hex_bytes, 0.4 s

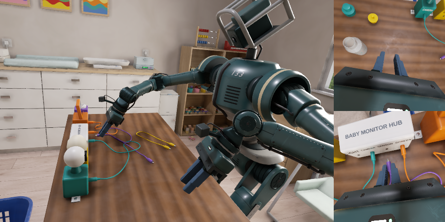R -253 433 901, -50 85 -19, -35 0 94, 10. L 84 340 463, -57 82 -6, -11 0 99, 26. Base. Camera 476, 3 32 95, 100 -9 0

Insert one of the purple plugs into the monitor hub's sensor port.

81D80F83D7C5807840FFF800800800800800800C2A800800800
